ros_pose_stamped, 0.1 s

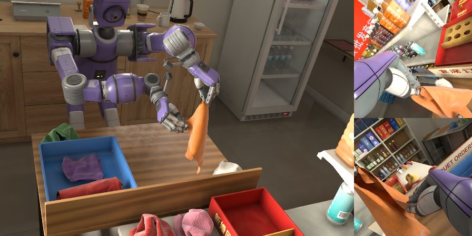R 653 168 214, 61 68 -39, 73 -68 -4, 0, tips 15 42 125, 21 51 126, 5 47 125, -13 47 122. L 690 212 345, -7 28 -96, -74 -66 -14, 0, tips 16 -40 125, 23 -52 126, 4 -48 126, -13 -47 121. Base. Camera 1634 -404 927, -75 41 -52, 39 91 16
right_pose: {position: {x: 0.6527, y: 0.1684, z: 0.2137}, orientation: {x: -0.769, y: -0.326, z: -0.498, w: 0.234}}
right_gripper: {position: 0.0000}
right_thumb: {thumb_x: 0.0146, thumb_y: 0.0415, thumb_z: 0.1246}
right_index: {index_x: 0.0213, index_y: 0.0506, index_z: 0.1257}
right_middle: {middle_x: 0.0045, middle_y: 0.0473, middle_z: 0.1249}
right_ring: {ring_x: -0.0128, ring_y: 0.0471, ring_z: 0.1218}
left_pose: {position: {x: 0.6897, y: 0.2124, z: 0.3451}, orientation: {x: -0.905, y: 0.398, z: 0.091, w: 0.117}}
left_gripper: {position: 0.0000}
left_thumb: {thumb_x: 0.0159, thumb_y: -0.0401, thumb_z: 0.1255}
left_index: {index_x: 0.0229, index_y: -0.0516, index_z: 0.1261}
left_middle: {middle_x: 0.0037, middle_y: -0.0483, middle_z: 0.1261}
left_ring: {ring_x: -0.0130, ring_y: -0.0474, ring_z: 0.1214}
base: {forward: 0.0000, left: 0.0000, turn_left: 0.000}

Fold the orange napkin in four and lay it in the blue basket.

right_pose: {position: {x: 0.6417, y: 0.1625, z: 0.2286}, orientation: {x: -0.764, y: -0.365, z: -0.474, w: 0.242}}
right_thumb: {thumb_x: 0.0169, thumb_y: 0.0608, thumb_z: 0.1167}
right_index: {index_x: 0.0197, index_y: 0.0381, index_z: 0.1199}
right_middle: {middle_x: 0.0048, middle_y: 0.0430, middle_z: 0.1225}
right_ring: {ring_x: -0.0127, ring_y: 0.0476, ring_z: 0.1217}
left_pose: {position: {x: 0.6791, y: 0.2168, z: 0.3527}, orientation: {x: -0.889, y: 0.442, z: 0.065, w: 0.104}}
left_thumb: {thumb_x: 0.0170, thumb_y: -0.0622, thumb_z: 0.1169}
left_index: {index_x: 0.0201, index_y: -0.0385, index_z: 0.1206}
left_middle: {middle_x: 0.0046, middle_y: -0.0422, middle_z: 0.1226}
left_ring: {ring_x: -0.0130, ring_y: -0.0473, ring_z: 0.1214}
base: {forward: -0.0001, left: 0.0001, turn_left: 0.000}
